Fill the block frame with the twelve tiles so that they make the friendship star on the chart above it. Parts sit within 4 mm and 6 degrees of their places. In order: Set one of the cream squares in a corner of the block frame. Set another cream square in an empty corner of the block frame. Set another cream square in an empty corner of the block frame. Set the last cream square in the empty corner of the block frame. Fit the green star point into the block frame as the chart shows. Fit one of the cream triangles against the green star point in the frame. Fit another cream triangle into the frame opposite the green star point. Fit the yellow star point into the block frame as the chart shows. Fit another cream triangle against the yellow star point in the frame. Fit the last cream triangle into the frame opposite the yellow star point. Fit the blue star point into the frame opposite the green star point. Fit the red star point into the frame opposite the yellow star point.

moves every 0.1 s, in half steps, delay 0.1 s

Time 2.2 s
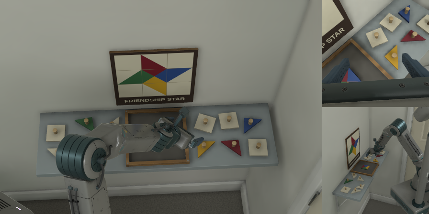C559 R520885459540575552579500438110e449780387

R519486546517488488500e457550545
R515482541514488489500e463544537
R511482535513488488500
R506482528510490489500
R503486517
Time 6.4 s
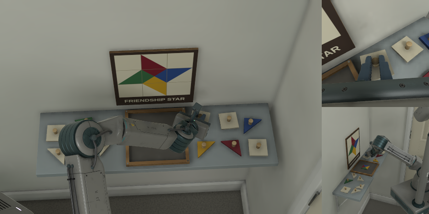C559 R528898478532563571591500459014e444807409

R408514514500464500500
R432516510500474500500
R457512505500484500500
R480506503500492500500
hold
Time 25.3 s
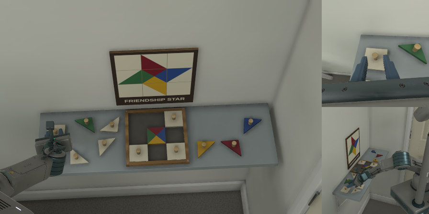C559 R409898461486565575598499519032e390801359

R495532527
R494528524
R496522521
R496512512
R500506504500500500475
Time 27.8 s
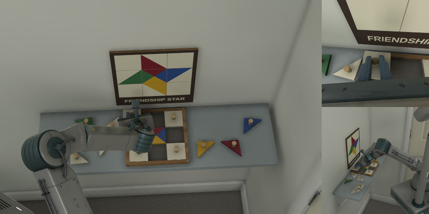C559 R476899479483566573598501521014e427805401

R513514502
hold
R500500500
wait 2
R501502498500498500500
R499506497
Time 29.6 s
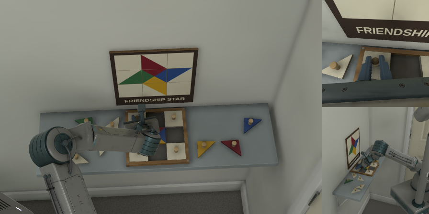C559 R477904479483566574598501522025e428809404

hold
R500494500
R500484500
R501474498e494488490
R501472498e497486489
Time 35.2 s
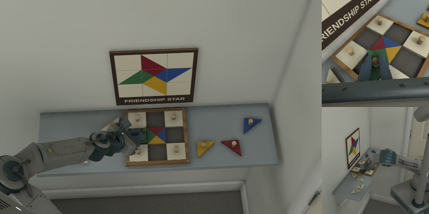C559 R483900460557564551567499426014e400807382

R500500500
hold
R500502500
R501506498
R501510498
R501512498
R501512498
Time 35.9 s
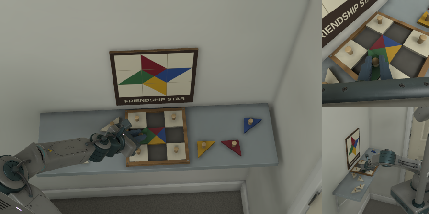C559 R483902460557565551567499426014e400809383

R502512496
hold
hold
R500500500
hold
R502500501500498500510
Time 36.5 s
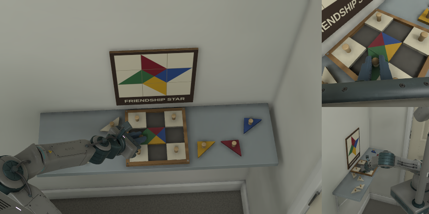C559 R483904459557564551567499426014e399810383

R502500501500498500507
hold
hold
hold
hold
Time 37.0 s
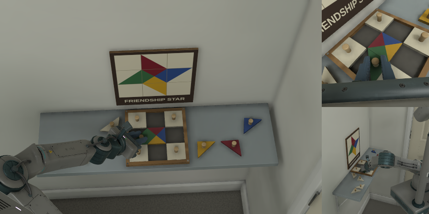C559 R483904459557564551568499426021e399810383

R500498500
R500488500
R498476499
R493472496
R485478495500496500511
R461486489500490500500
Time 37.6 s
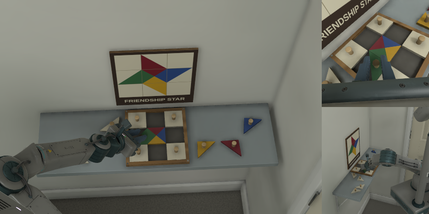C559 R481899459556565552568499427032e400806380

R434492480499482502500
R406496472499476502500
R390496469497472501500
R390496469497472501500
R403496471499474502500
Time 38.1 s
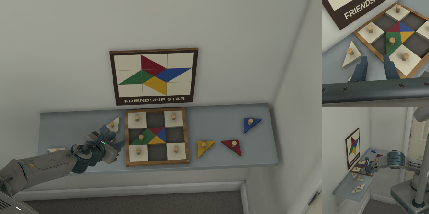C559 R458897452543566562582499443032e391802363

R430498478499480502500
R456498489497488501500
R481500497
R494500499500498500500
hold
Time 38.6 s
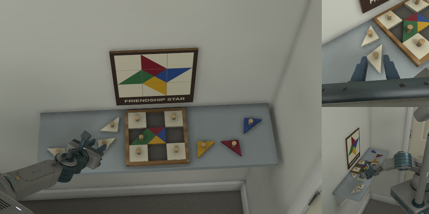C559 R448897449537567565588499452032e389800355

hold
R507510508
R510520516
R513528522
R515530523
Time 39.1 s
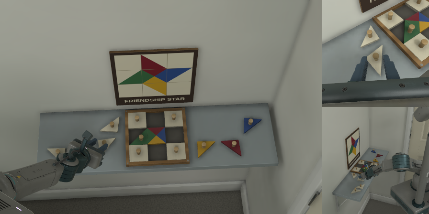C559 R450900452537567565588499452032e389804359

R513528522
R510520516
R505512507
R503504504
hold
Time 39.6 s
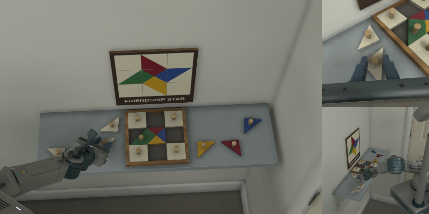C559 R452905455537567565588499452032e388808365

hold
R500500500500500500475
hold
hold
hold
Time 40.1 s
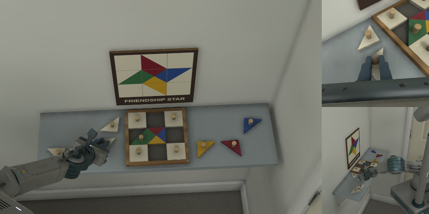C559 R452905455537567565588499452014e388808365

R500498500
R500488500
R504476500
R518464505500502500500
R534462513500504500500
R561472522500508500500
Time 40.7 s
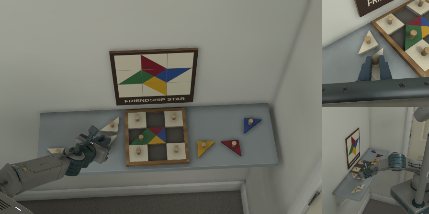C559 R455899457537567564587499451014e392802365

R583490531500510500500
R591506533500510500500
R586516530500510500500
R562514520
R537510515502504501500
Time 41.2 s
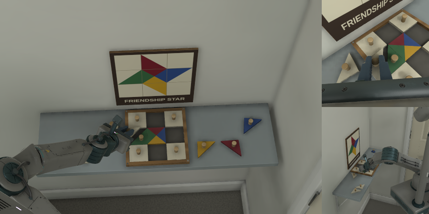C559 R475900464542567561583499444014e402803381

R518504505
hold
hold
hold
R502502501e505496503
R502506501
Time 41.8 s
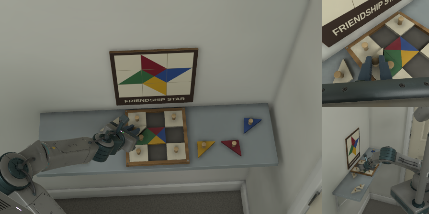C559 R477900465543567561582500443014e403804383

R502510501
R500512500
R498514499
R501514498
hold
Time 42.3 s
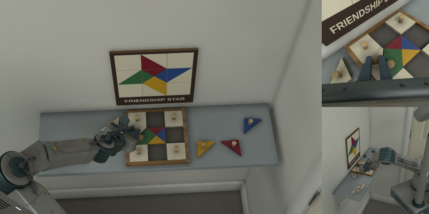C559 R477903465543567561582500443014e403807384

R500502500
hold
hold
R500502500498500499510
R500502500498500499507
hold
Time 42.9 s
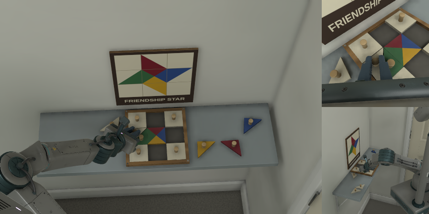C559 R477904465543567561582499443023e402807384

hold
R500492500
R500480500
R498474499500498500500
R491474500500496500500
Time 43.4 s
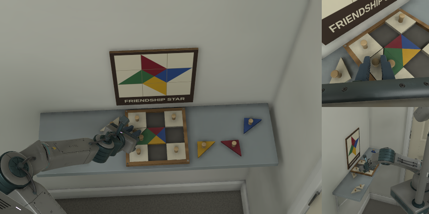C559 R477901465543567561582499443021e404804383

R474480502502488501511
R449488503502476501500
R427494503503466499500
R414494506503460499500
R421496505501464498500
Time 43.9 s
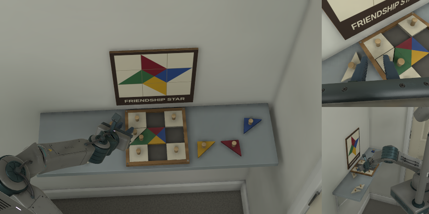C559 R465898466530566569592500460032e400801377

R445496503501474498500
R470498502502484501500
R488500501
hold
hold
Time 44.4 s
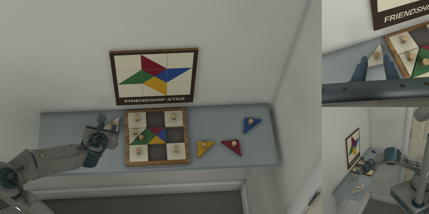C559 R455897466518565574597500476032e399801374

R500500500
R502504505
R503514513498500499500
R505524521
R508530529
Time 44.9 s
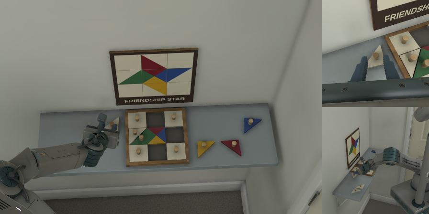C559 R455900469518566573597499476032e399803377

R509528527
R505524521
R504514513
R504506506
R501502503500500500475
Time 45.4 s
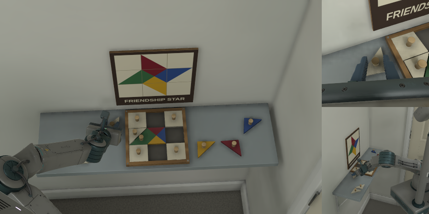C559 R457905474518566573597499476032e399809383

hold
hold
hold
R500492500
R503478499
R515462497
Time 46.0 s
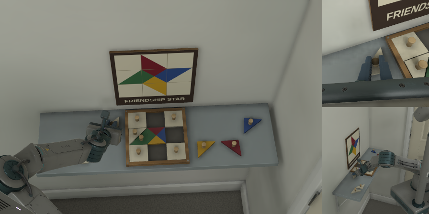C559 R457904474518566573597499476014e400807382

R536448491500498500500
R565452486500496500500
R596470479500494500500
R618488475500492500500
R629496471500492500500
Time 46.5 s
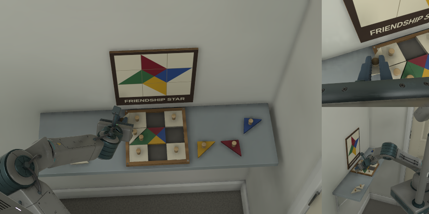C559 R472894471516566573598499479014e413798387

R632500471500492500500
R633502471502492501500
R622510472502492501500
R604522477500492500500
R573528484
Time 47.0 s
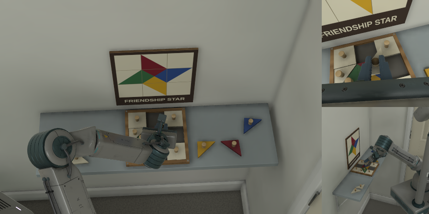C559 R505896464510566575599501487014e436802403

R543526490500498500500
R518518496
R505508498
hold
hold
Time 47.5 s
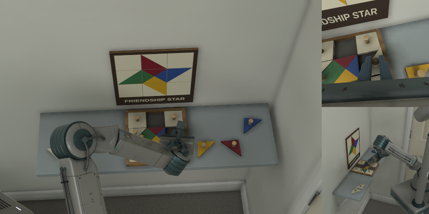C559 R513901463508566575599501489014e441805407

R500502500
R500506500
R500510500
R501512498
R501514498
R502512496
